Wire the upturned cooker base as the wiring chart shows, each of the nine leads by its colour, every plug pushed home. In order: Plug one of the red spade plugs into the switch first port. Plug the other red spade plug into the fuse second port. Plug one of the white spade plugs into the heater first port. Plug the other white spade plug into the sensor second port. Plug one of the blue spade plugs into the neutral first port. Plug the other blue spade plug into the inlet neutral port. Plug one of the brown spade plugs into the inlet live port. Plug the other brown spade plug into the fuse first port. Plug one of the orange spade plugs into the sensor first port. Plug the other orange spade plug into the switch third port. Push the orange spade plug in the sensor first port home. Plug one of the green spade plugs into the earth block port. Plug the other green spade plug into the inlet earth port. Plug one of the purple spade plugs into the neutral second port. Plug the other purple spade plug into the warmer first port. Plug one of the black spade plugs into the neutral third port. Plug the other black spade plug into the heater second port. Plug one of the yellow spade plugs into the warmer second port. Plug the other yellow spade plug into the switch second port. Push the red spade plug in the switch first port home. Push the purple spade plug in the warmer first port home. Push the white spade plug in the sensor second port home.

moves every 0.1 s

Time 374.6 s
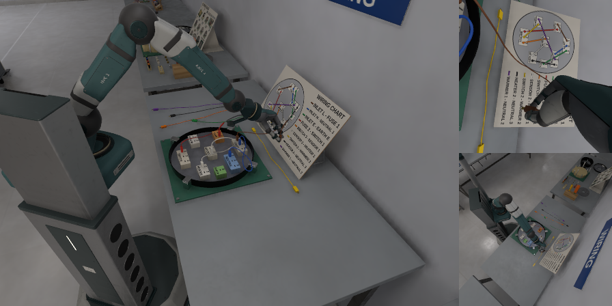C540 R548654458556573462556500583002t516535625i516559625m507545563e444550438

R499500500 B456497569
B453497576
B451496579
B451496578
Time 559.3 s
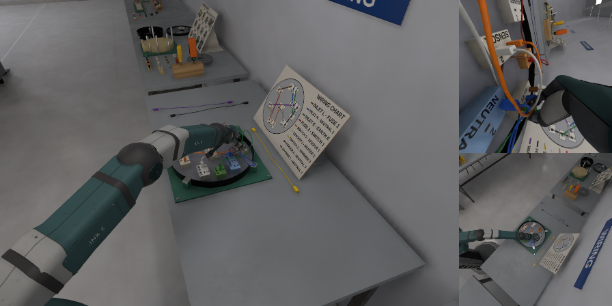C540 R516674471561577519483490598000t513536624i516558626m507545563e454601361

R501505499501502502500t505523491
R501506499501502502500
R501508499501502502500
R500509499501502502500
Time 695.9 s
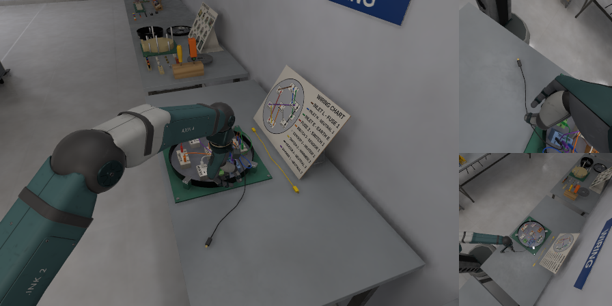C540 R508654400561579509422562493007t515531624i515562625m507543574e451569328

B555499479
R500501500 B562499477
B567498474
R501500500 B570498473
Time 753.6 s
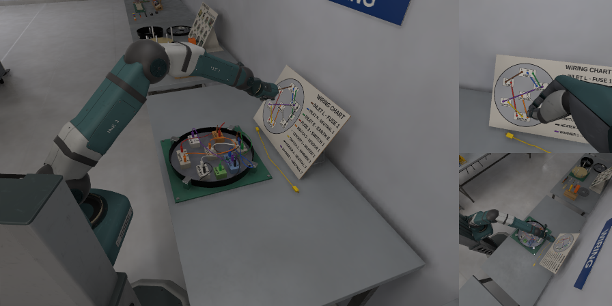C540 R537637502493580559599499513000t515541624i517552625m507544569e456562406

R499501503 B531501550
R498501503 B539502562
Rt500504499 B544503570
R499500500 B547503574
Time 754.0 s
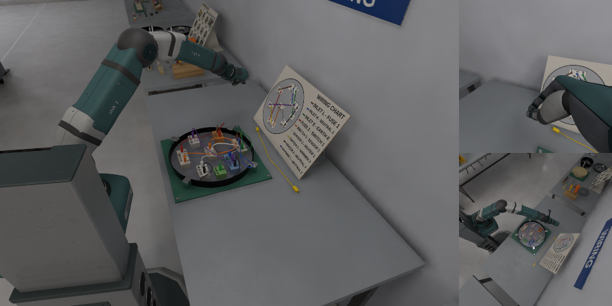C540 R505638539483581557595499531000t515540624i517551626m507544568e444562428

B547503572
B544503568
B538502560
Rt501504499i501497499 B530502546
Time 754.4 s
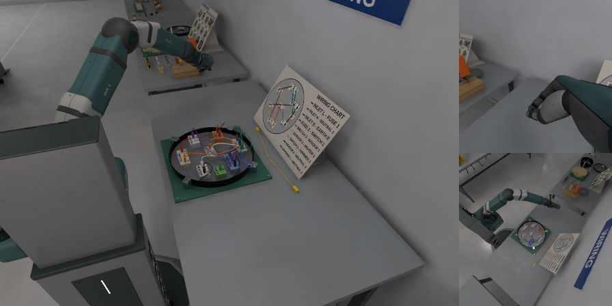C540 R467638571473581552588499548000t515540624i517551626m507544568e427562451

R501499499 B520501531
R501499499t500504498 B509501515
R502499498t500503499i500500499
Rm500500501
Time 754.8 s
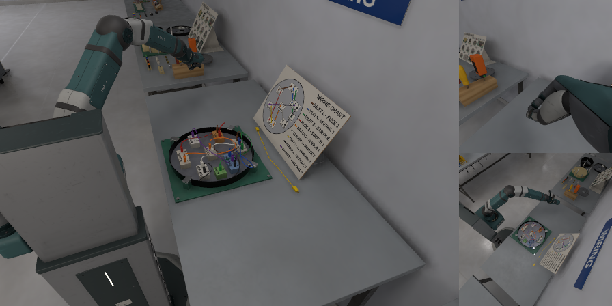C540 R458638576471581551586499551000t515539624i518550625m507544568e421562458

Rt500504499m500500502
Rt500503499i500501500
Rm500500502
hold
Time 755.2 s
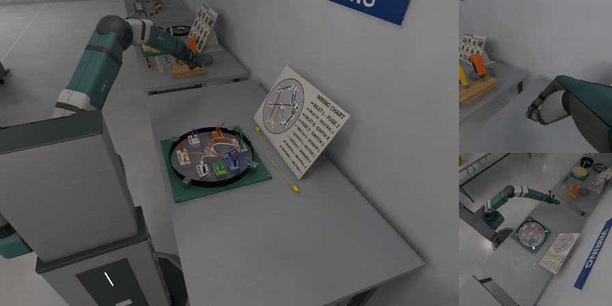C540 R458638576471581551586499551000t515538624i518550625m507543571e421562457

hold
hold
B500500500
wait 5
Ri500502500
hold
hold
R510504495500502500500i500502500
R522508490501504500500t500497499i499508501m500500501
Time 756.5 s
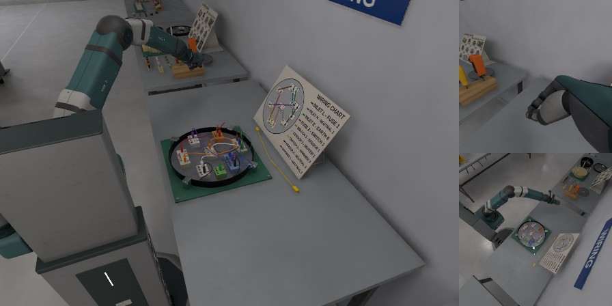C540 R460638576471581552586499550000t515538624i518550625m507543571e421562457

R536513482501507501500t500489500i499516502m500500502
R545517476501509501500t500486499i498520501m500500503
R549520472501510501500i498519501
R550520470501510500500t500494500i498511499
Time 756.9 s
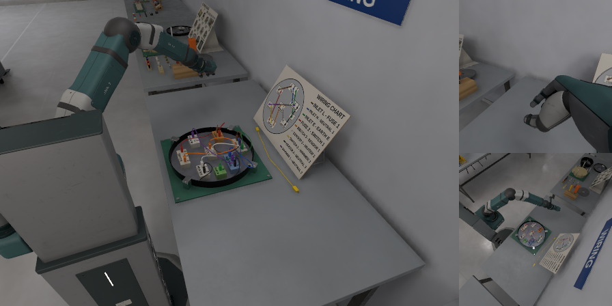C540 R476645567476579556592499540014t515526624i516566627m507543574e428563455

R550520468501510500500t500499500i499502498
R549520466501510500500
R548520465502510500500t500501500i500498499
R547520463502510500500
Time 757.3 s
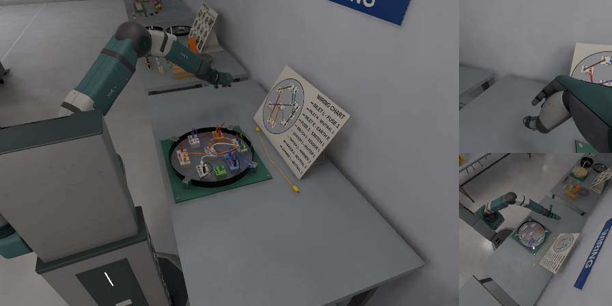C540 R496653554484578560596499527016t515525624i515568625m507543574e436565452

R546520461501510501500
R544520460501510501500t500501500
R543520459502510500500
R542521458502510500500
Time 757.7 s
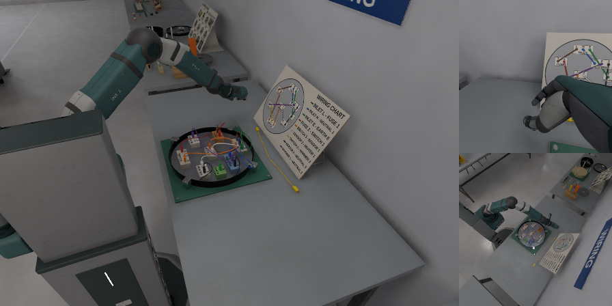C540 R514661539492576564599499513015t515526624i515568626m507543574e444568448

R541520456501510500500
R538521455501510500500
R536521456502510500500
R532522460502509500500
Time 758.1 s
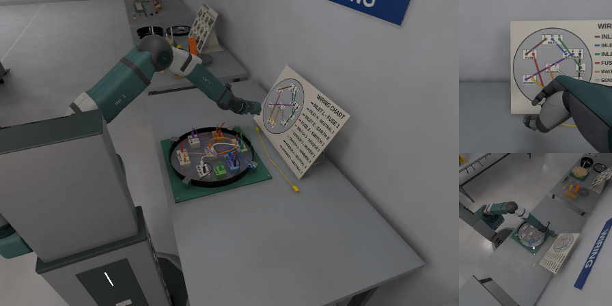C540 R530669521501575566600500499015t515526624i515568626m507543574e452571443

R523526472501506500500
R513528486500503500500t500501501
R506526497
R503519501
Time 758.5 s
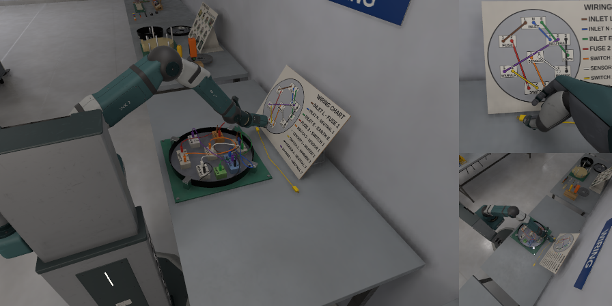C540 R536680514505574567600500493015t515526624i515568626m507543574e457579442

R501511501
R500503500
hold
hold
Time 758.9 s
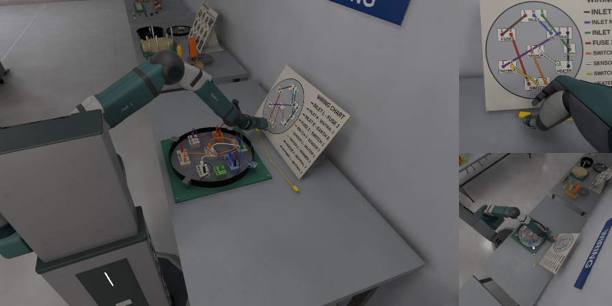C540 R537683514505574567600500493014t515527625i515568626m507543574e458581443

hold
R501504504500499500500t501503499i500499500
R501508509499499500500t501508498i501495499m500500498
R501512511499498500500t500503500i500499500m499500500
R501512509t500505499i500496499m500500499
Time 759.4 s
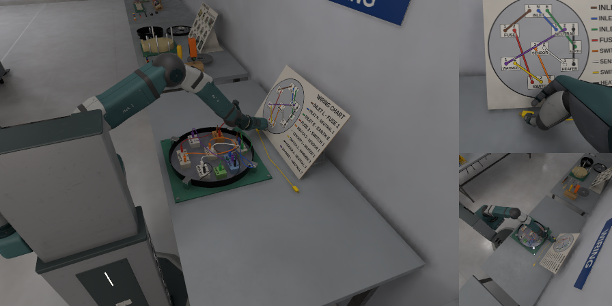C540 R537686517504575566600500495008t516532624i516565625m507543573e459584444

R500511505t500507498i500493498m500500497
R499510502t500499500i499500500m500500501
R500506500500500500500t500502500i500499500m499500500
Rt500504499i501496499m500500497
